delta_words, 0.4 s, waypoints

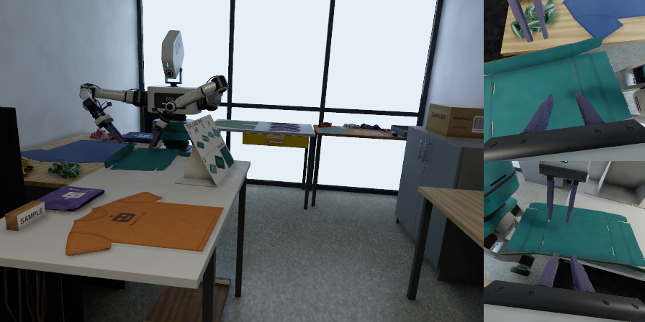R -671 395 1957, 64 77 0, 0 0 -100, 31. L -501 428 1994, -43 90 1, 6 1 100, 56. Base. Camera 480, 1 24 97, 100 -4 0

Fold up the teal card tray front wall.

R right 54 up 6 near 14 tipleft 13 open 79 L right 65 up 13 away 11 ccw 10 tipleft 8 close 56 B500500500
